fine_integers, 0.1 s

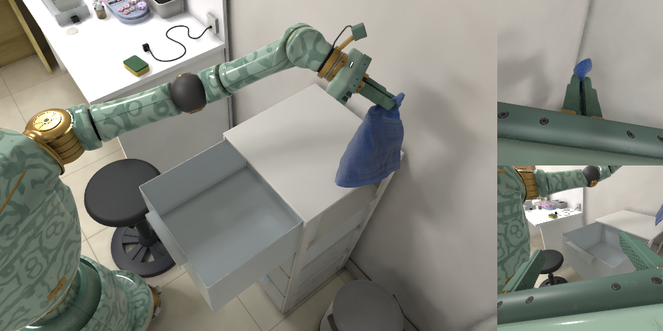R 449 -52 1057, -34 94 -8, 91 35 22, 110. L 750 541 1211, 94 -4 -34, -5 -100 0, 4. Camera 716 -85 1738, -24 55 -80, 91 41 0
44910,-5152,105676,-8483,-15541,-10819,11000,74960,54052,121112,25520,-644,17902,443

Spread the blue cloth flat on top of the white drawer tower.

44876,-5129,105695,-8480,-15549,-10822,11000,73115,56238,119139,26513,-330,16719,0
